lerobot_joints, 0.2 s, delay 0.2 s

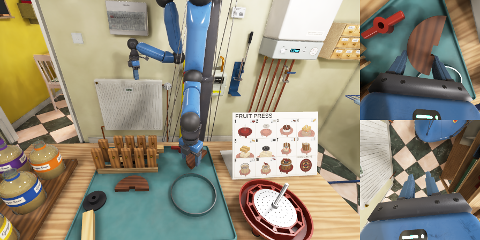R joints 14 -22 133 0 -111 -14, 284 -267 215, 0 0 -100, 0 100 0, 30. L joints 61 -3 88 -5 -93 -33, 208 490 61, -15 -8 -99, -47 88 0, 63. Torso joints 845. Base. Camera 508 967 617, -37 -76 -53, -91 41 5
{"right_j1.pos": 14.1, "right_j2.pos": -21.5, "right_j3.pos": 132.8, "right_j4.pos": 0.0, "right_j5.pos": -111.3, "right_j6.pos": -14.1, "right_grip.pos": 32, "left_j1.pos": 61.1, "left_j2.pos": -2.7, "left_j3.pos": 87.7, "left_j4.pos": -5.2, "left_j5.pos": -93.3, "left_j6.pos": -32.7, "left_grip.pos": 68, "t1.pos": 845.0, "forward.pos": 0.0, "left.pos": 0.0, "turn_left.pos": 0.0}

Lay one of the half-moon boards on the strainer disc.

{"right_j1.pos": 14.2, "right_j2.pos": -21.5, "right_j3.pos": 132.8, "right_j4.pos": 0.0, "right_j5.pos": -111.3, "right_j6.pos": -14.2, "right_grip.pos": 32, "left_j1.pos": 71.1, "left_j2.pos": 5.0, "left_j3.pos": 89.0, "left_j4.pos": -8.7, "left_j5.pos": -98.6, "left_j6.pos": -62.7, "left_grip.pos": 57, "t1.pos": 845.0, "forward.pos": 0.0, "left.pos": -0.1, "turn_left.pos": 0.0}
